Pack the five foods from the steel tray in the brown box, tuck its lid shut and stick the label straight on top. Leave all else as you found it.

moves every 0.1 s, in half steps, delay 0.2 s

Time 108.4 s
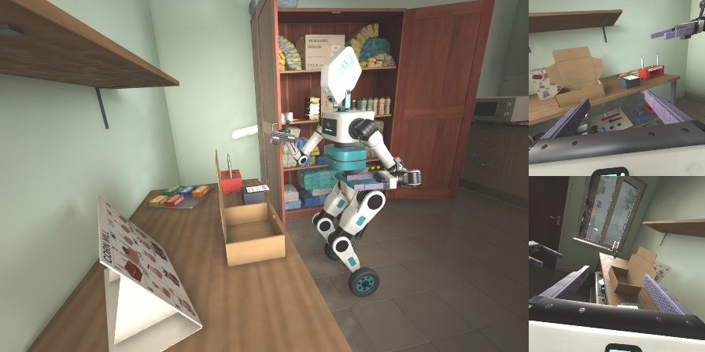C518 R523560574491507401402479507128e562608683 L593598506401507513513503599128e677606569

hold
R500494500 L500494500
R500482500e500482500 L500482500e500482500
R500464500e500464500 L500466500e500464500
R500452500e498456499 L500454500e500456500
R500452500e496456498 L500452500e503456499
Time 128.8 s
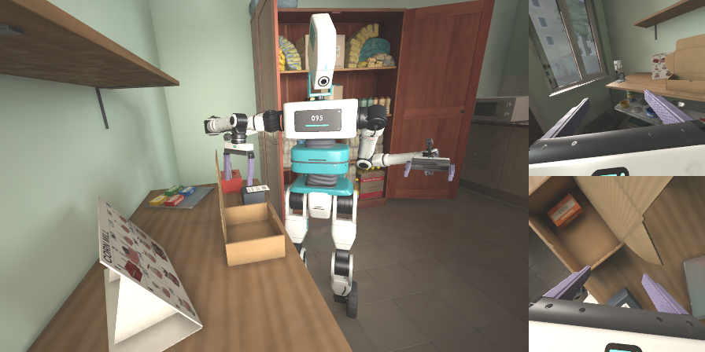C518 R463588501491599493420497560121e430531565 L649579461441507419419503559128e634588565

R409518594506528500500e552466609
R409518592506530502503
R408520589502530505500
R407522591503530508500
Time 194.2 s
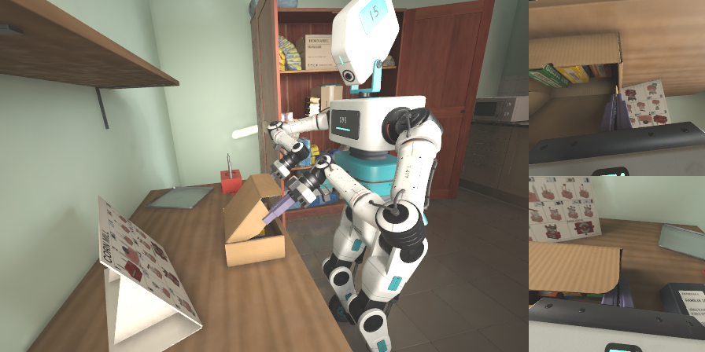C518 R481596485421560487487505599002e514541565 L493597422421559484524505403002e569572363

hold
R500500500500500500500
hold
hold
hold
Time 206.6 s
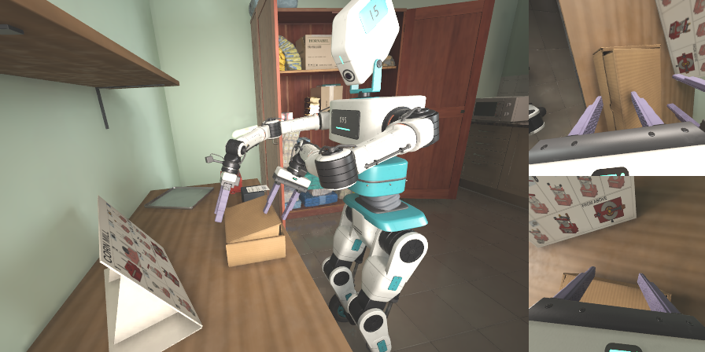C518 R449603451468591474479520596100e507535532 L503607449454588491413453484067e539543380

R527486611463520495500e548512659 L504528502
R533494612463514489491 L502524501e501508503
R542502611467508482500 L502524501e500504504
R548506609468504478493 L502522501
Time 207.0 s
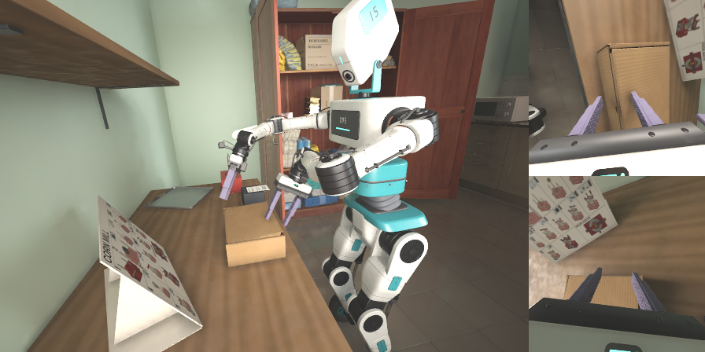C518 R453595473463582456494545589061e512534564 L504613450454588491413453483067e539547381

R553510607468504478500 L502514501
R554512605467506480493 L500504500501500498495
R554516603468510484500 L500480500
R555518601470512489494 L496452498502500496484
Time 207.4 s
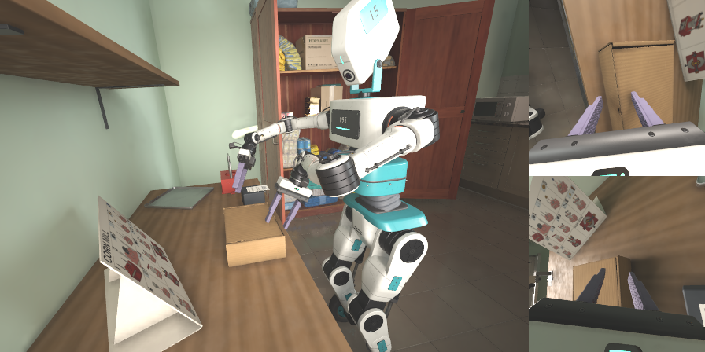C518 R464596498472573438506566575047e531537591 L504616450453588491414452483067e539548381

R556520595470514494500 L469436491509502489500
R553522585471514497495 L443438485520504478474
R550520577472514499500 L432450482526504474500
R546520571474514500500 L430462481527506477500
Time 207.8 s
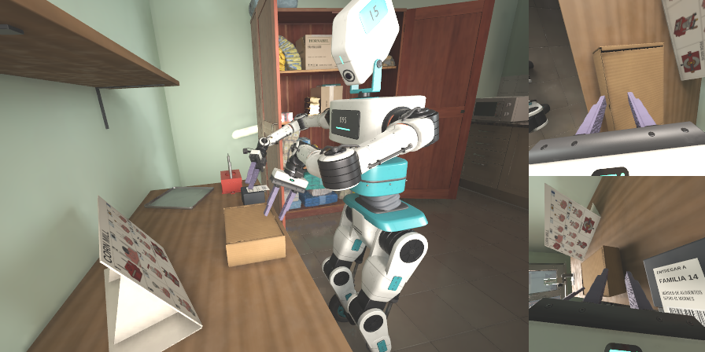C518 R476600520469559425518581556036e555535606 L499606449459591496410459482042e540543378

R545520573474514500494 L430470481527506477491
R552522578471516501500 L424472479528506475500
R554524583466516503496 L422474480529506473496
R551522584466516503500 L437478484523504477500
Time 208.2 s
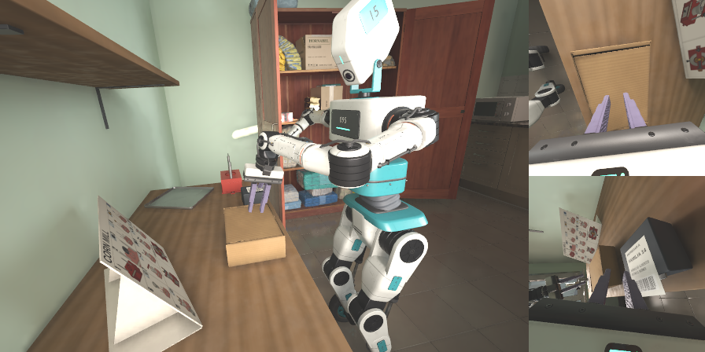C518 R487605537461543419524590536030e568529610 L484597444478596518404482480031e543539372

R547520580469514502500 L457486489514502486500
R540522565480510500500 L477492493509502495500
R532524548491506496500 L493498497503500499500
R513506521 L499500502
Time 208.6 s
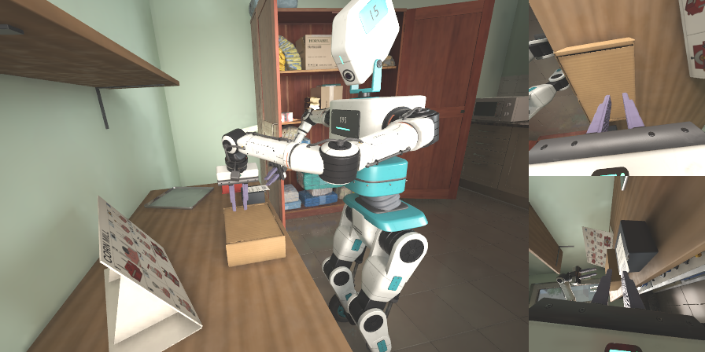C518 R498608553450520416523597509025e569529610 L471593441494594533402500481027e539538378

R504502502498500499500
hold
hold
R498500499
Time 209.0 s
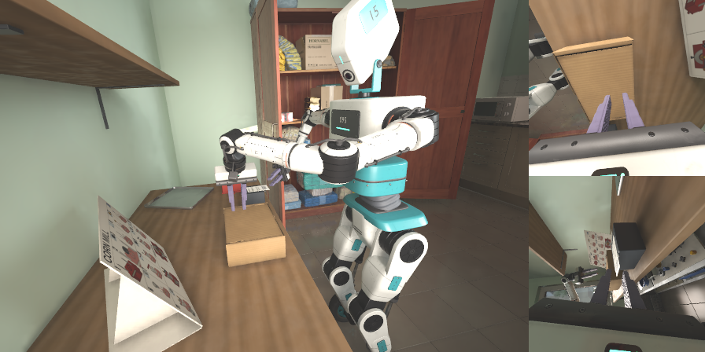C518 R501611559449518416525597506026e568531610 L471593441494594534402500481027e539538379

hold
R494502493
R487504479
R483506469
R480506465
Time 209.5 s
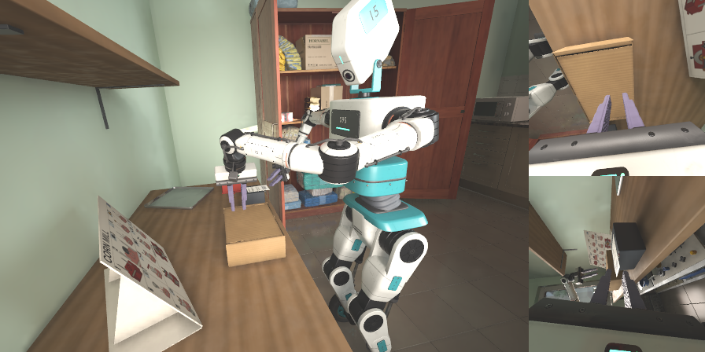C518 R501611558449518416525597506026e568531610 L471593441494594534402500481027e539538379

R479508467500500500474
R482508471
R488504478
R494502489
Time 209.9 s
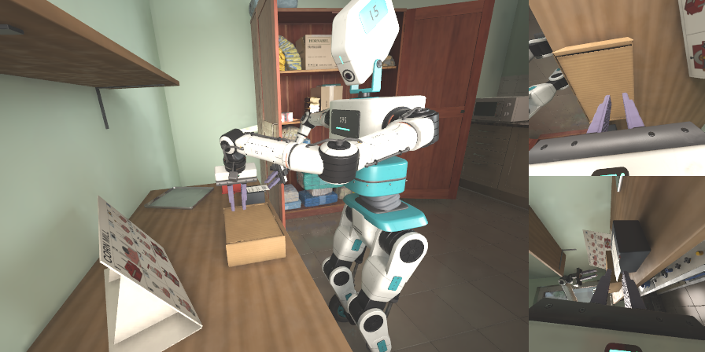C518 R497612552449518416525597506026e566534610 L471593441494594534402500481027e539538379

hold
hold
R501510503502502496500
hold
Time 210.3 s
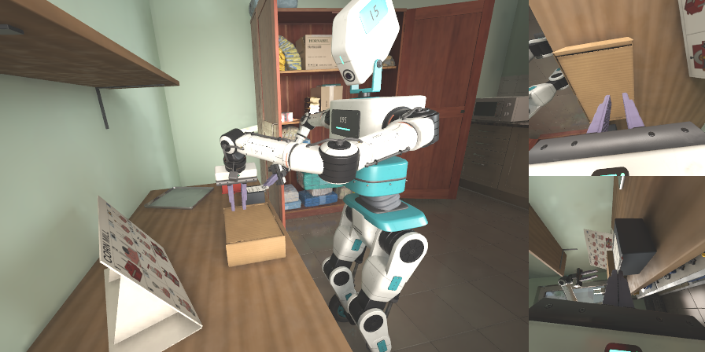C518 R495612548449517416524597505000e565535609 L471592441494594534402500481027e539538379

R501504503
R504494502
R506484502
R507476503
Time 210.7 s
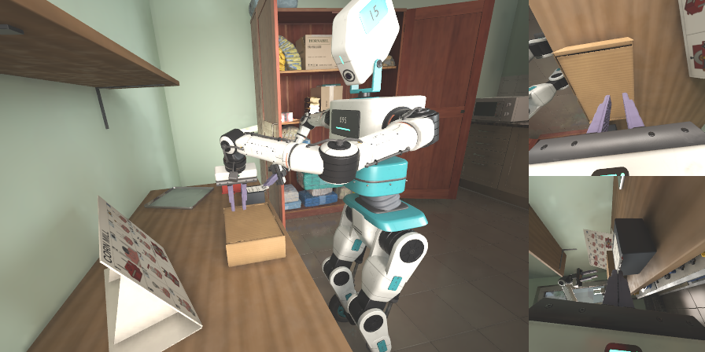C518 R495612548449517416524597505000e565535609 L471593441494594534402500481027e539538379

R507470503502500496500
R507466503502500494500
R510456502500500494500
R514446504501500492500
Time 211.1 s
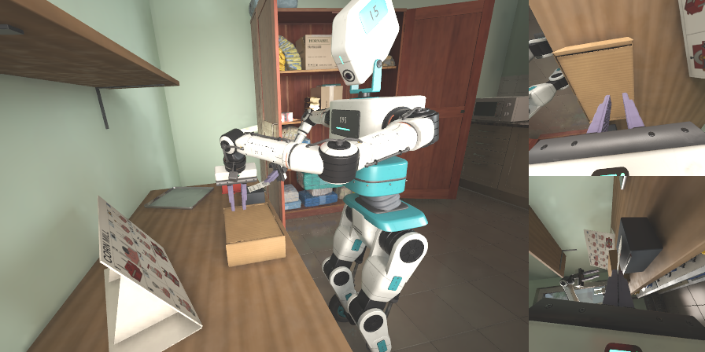C518 R496606548449520416527596506000e568530610 L471593441494594534402500481027e539538379

R516448504501500492500e542458503
R512458503500500494500e537466500
R508470501
hold
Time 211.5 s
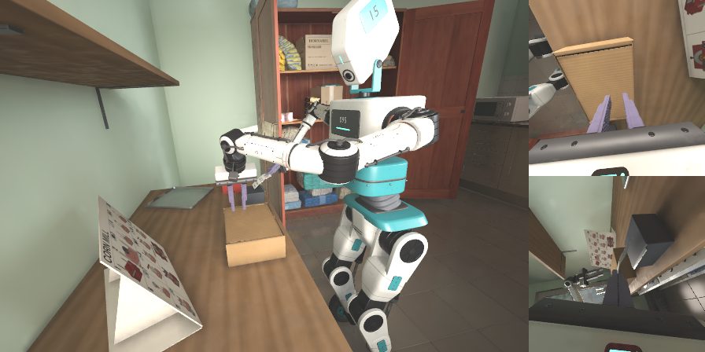C518 R499596549450523417532595507000e576520611 L471593441494594534402500481027e539538379

hold
hold
R498500473496500500500
R495498444492500503500
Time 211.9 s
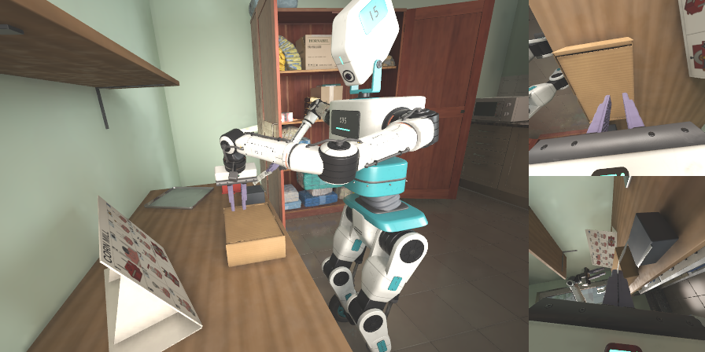C518 R500593549450524417533594507000e579517611 L471593441494594534402500481027e539539379

R491498418489500506500
R489498402486500507500
R489498396486500507500
R490498394487502505500
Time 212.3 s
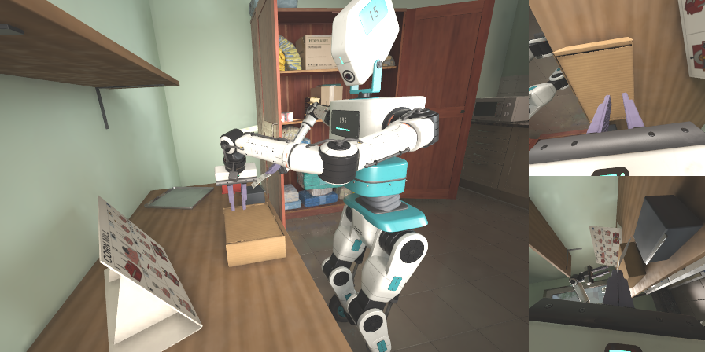C518 R498592535450516415530595501000e576521611 L471593441494594534402500481027e539539379

R490498394490502502500
R490498394496500500500
R490496394501500498500
R489496396503500497500
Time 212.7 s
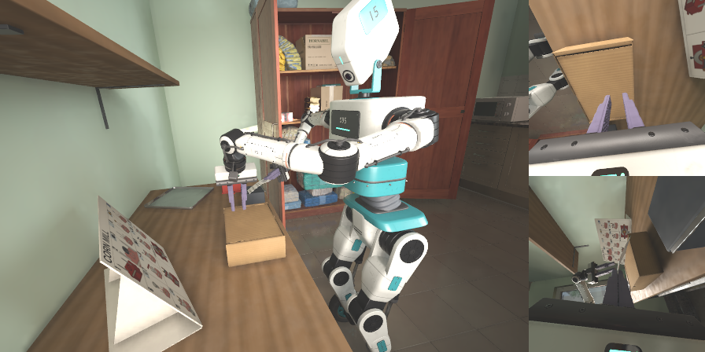C518 R496592514449508415527596492000e566533610 L471593441494594534402500481027e539539379

R490498400507500494500
R491500407509502493500e455544473
R493500419509502493500e459542470
R493500428509500493500e457532469
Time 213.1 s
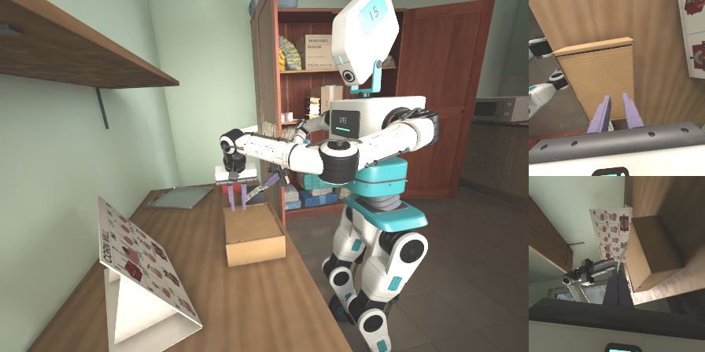C518 R494591488449511415530595495000e556544605 L471593441494594534402500481027e539539379

R496500433508500492500e441512464
R494502432509500493500e426498454 L503508508
R490508426513500490500e416490441 L507524520
R492514432512500488500e415478434 L512536529
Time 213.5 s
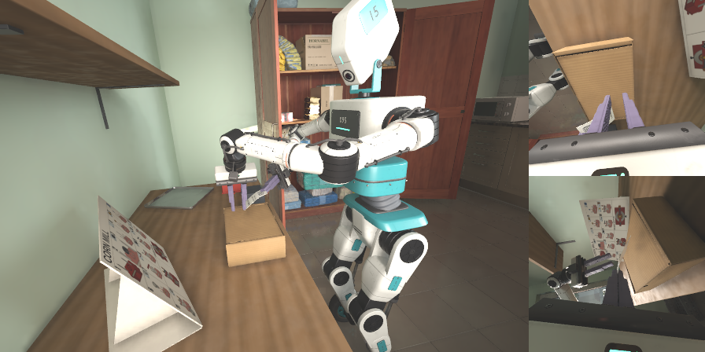C518 R493591471450519416535594500000e545551597 L471593441494594534402500481027e539538379

R494520443511502489500e426474439 L515542532500498500500
R495528461509502489500e446478449 L512538529
R495540481505500487500e467486465 L509532521
R495544496503500488500e481492477 L505528513
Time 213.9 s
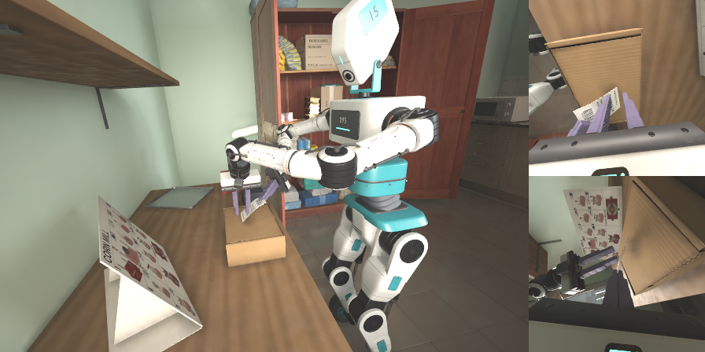C518 R491594456452530418542590508000e527547584 L474601448493594533402500480027e538542380

R498540499501500492500e489500485 L503524508
R498534499502500496500e498514490 L502524505
R496532500 L501524503
R496524500500500500513 L500522500
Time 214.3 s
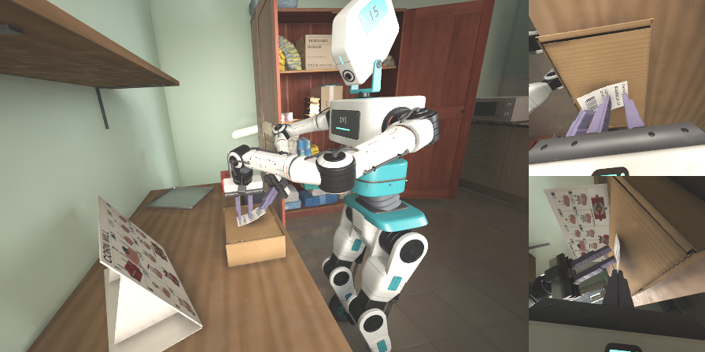C518 R490603455454535418549587510000e522546578 L475607450493594534402500480027e539545381

L500522500
R498498499 L501520498
R499490497 L501520498
R503492499
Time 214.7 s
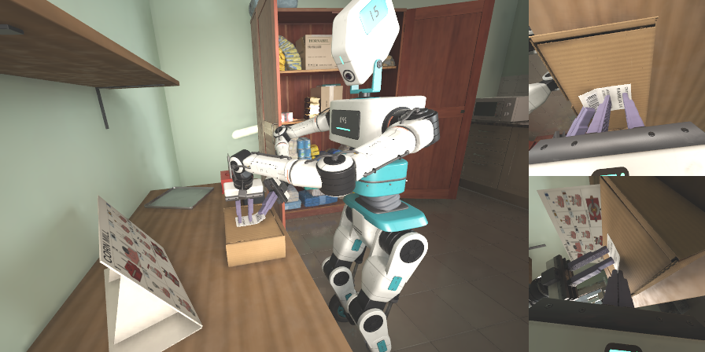C518 R490608455454535418549587510002e523549577 L475610451493594534402500480027e539547382

hold
hold
hold
hold
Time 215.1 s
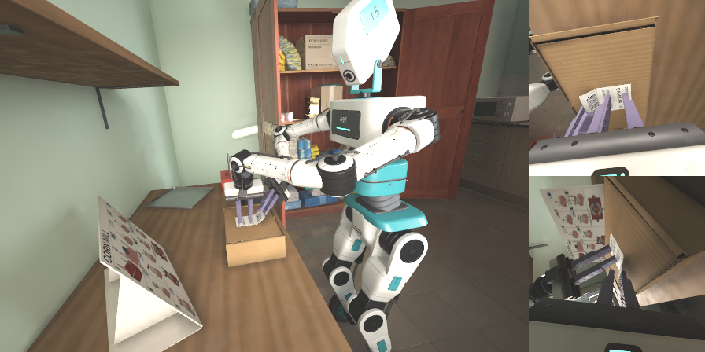C518 R490606455454535418549587510013e522548577 L475610451493594534402500480027e539547382

hold
hold
R496502500
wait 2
R498502499
hold
R504502500
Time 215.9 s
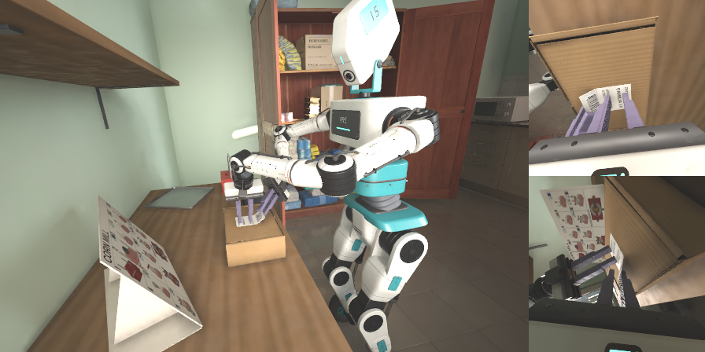C518 R490606455454535418549587510013e522548577 L475610451493594534402500480027e539547382

R516502502
R525500508
R526498511
R521496513500502500500
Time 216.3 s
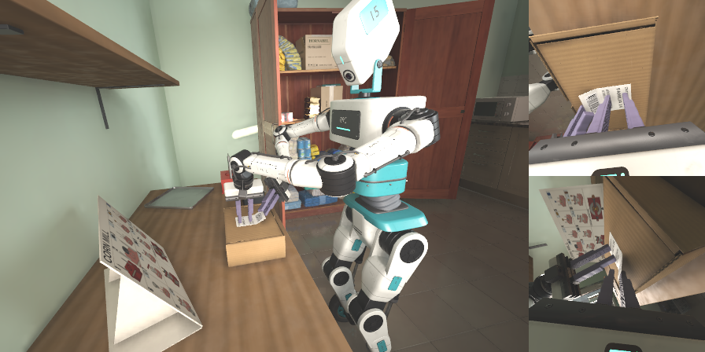C518 R491606455454535418549587510013e522548577 L475610451493594534402500480027e539547382

R516494520499504502500
R510486532500506506504
R505472550500510511500
R498462562497512512516 L501510498
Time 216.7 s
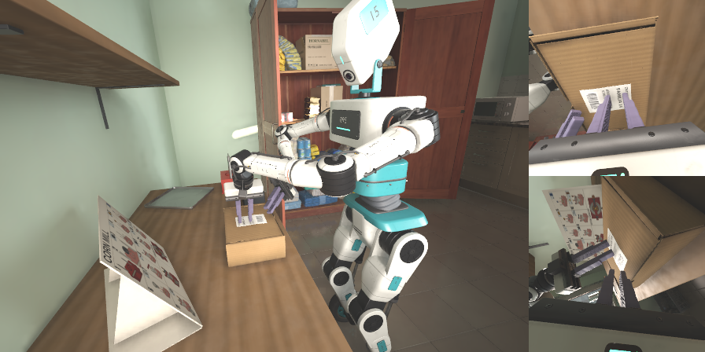C518 R497605459453535419548587509013e525548580 L475610451493594534402500480027e539547382

R488458569497512512500 L503494499
R480454574500512511532 L513482501e503486488
R475446576500512511500 L530476506e507484479
R469442580499510513536 L540486508
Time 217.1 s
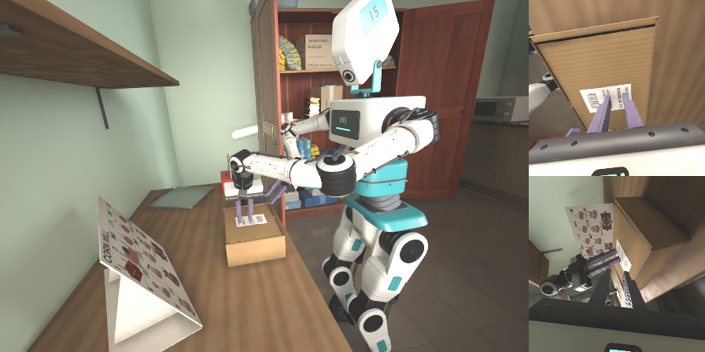C518 R497597472443530423541591504029e534545591 L475610450493594533402500480027e539547382

R460438585499510513500 L538502507
R456438584498510510540 L530512506
R459440578499510508530 L518518503
R466450566499508508521 L508522501
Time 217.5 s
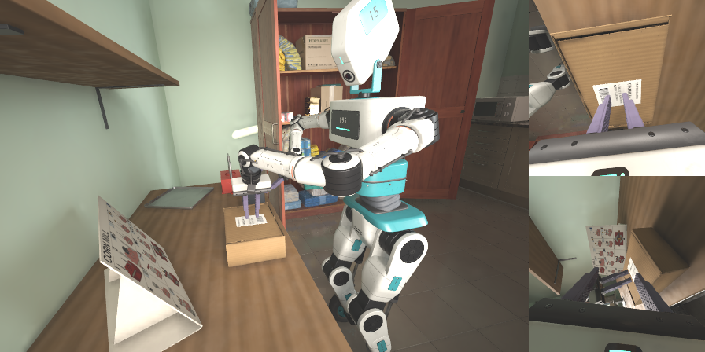C518 R489584490434524428533594501086e551536604 L482607452493594534402500480027e541546377

R476466546500506506500 L502524501
R484480528 L500520500
hold
hold
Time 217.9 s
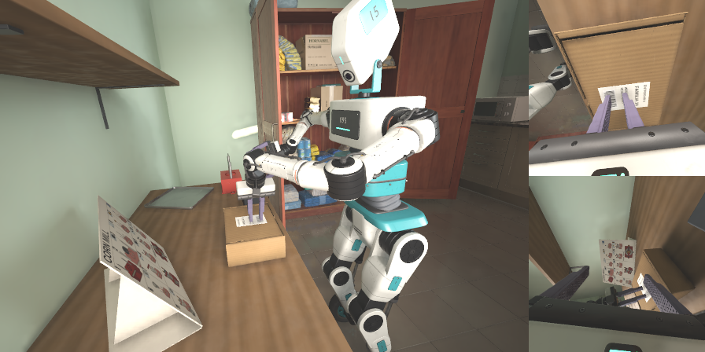C518 R482573505429520432528596499128e565530610 L485610452493594534402500480027e542548376

hold
hold
L500492500
L501464498499500497509
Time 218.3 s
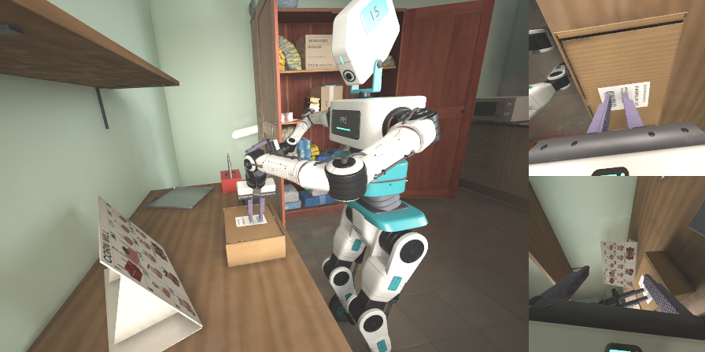C518 R482572506429519433527596499128e567530610 L485610452492594534402499480027e542548376

L504438484
L513430464501500498527
L520436443
L526444428500500500540e537470444
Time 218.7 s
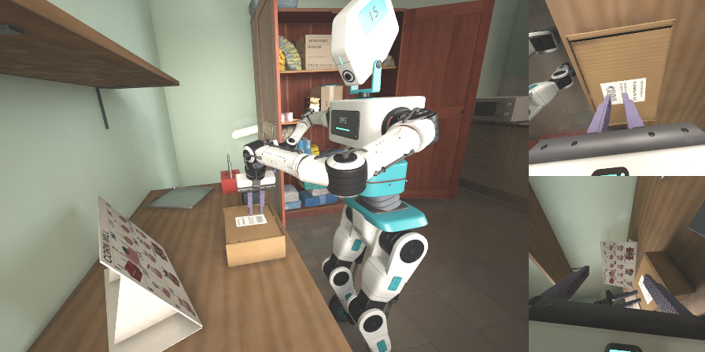C518 R481572506429520433528596499128e567530610 L486601450493594533402500480027e542545374

L531448415500500500540e548472438
R500500500 L534450408501500498540e553478440
L533454405501500498540e559480442
L533456405500502500540e558476449
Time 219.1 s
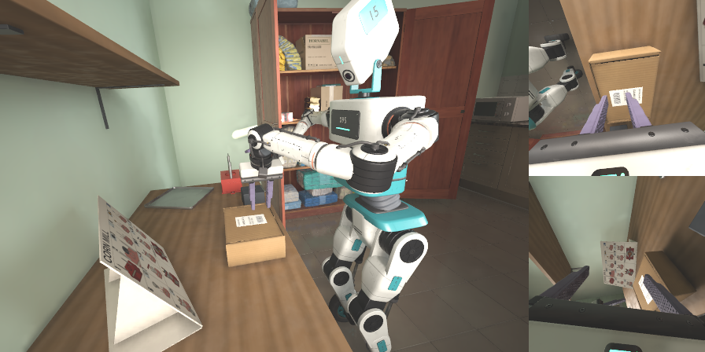C518 R481572506429519433527596499128e567530610 L492588433493594534402500480053e550539362

L533458410498502499540
L530462417499500497540
L523472440501500498533
L514482462
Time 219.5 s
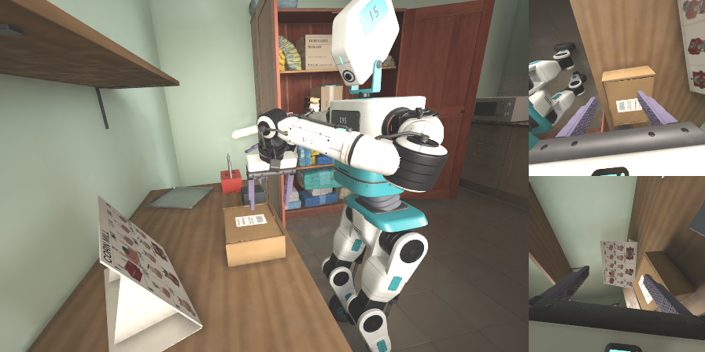C518 R481572506429520433527596499128e567530610 L499578412493594534402500480106e564534351

L505492483
L502498494498500499500
hold
L500502500
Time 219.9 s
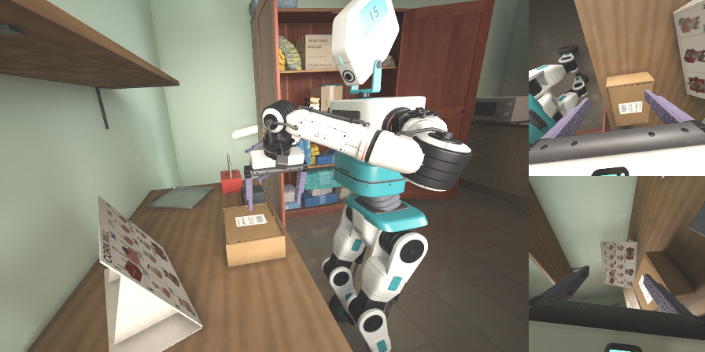C518 R481572506429520433527596499128e567530610 L502575405493594534402500480128e570532347

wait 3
L497502501
hold
L500500500
hold
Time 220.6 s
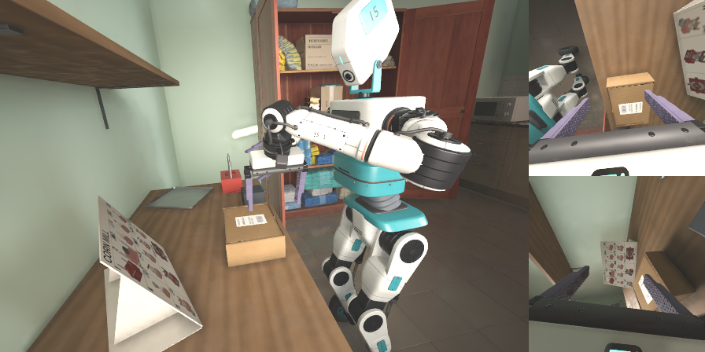C518 R481572506429520433527596499128e567530610 L502575405493594533402500480128e570532347

hold
hold
hold
hold
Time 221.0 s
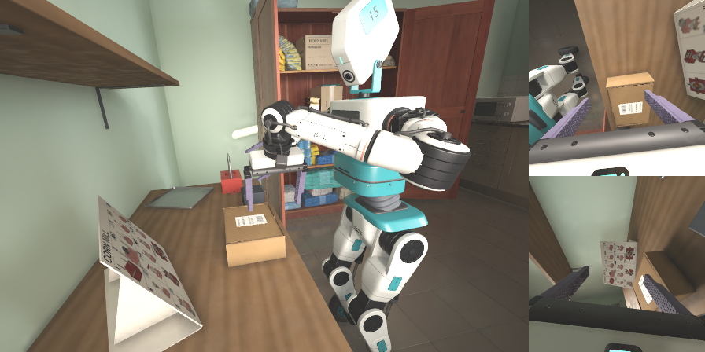C518 R481572506429520433528596499128e567530610 L502575405493594533402500480128e570532347

hold
hold
hold
hold
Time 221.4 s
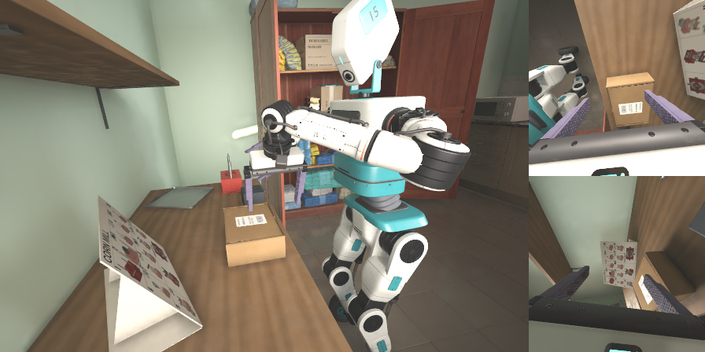C518 R481572506429520433528596499128e567530610 L502575405493594533402500480128e570532347

done
